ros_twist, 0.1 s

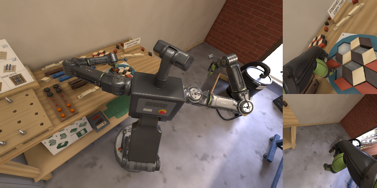R 330 -433 280, 0 1 -100, 96 -27 0, 29, tips 15 16 124, 15 77 126, 7 43 74, -10 40 66, -22 39 59. L 442 323 71, 1 0 -100, -96 -28 -1, 17, tips 15 -24 124, 16 -68 125, 7 -45 63, -10 -43 56, -22 -42 50. Base. Camera -446 132 889, 61 -7 -79, 6 -99 14

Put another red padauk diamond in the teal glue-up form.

right_twist: {linear: {x: 0.000, y: 0.000, z: 0.000}, angular: {x: 0.00, y: 0.00, z: 0.00}}
right_gripper: {position: 0.029}
right_thumb: {thumb_x: 0.000, thumb_y: 0.000, thumb_z: 0.000}
right_index: {index_x: 0.000, index_y: 0.000, index_z: 0.000}
right_middle: {middle_x: 0.000, middle_y: 0.000, middle_z: 0.000}
right_ring: {ring_x: 0.000, ring_y: 0.000, ring_z: 0.000}
right_little: {little_x: 0.000, little_y: 0.000, little_z: 0.000}
left_twist: {linear: {x: 0.004, y: -0.002, z: -0.008}, angular: {x: 0.00, y: 0.00, z: 0.00}}
left_gripper: {position: 0.002}
left_thumb: {thumb_x: 0.000, thumb_y: 0.000, thumb_z: 0.000}
left_index: {index_x: 0.000, index_y: 0.000, index_z: 0.000}
left_middle: {middle_x: 0.000, middle_y: 0.000, middle_z: 0.000}
left_ring: {ring_x: 0.000, ring_y: 0.000, ring_z: 0.000}
left_little: {little_x: 0.000, little_y: 0.000, little_z: 0.000}
cmd_vel: {linear: {x: 0.000, y: 0.000}, angular: {z: 0.00}}
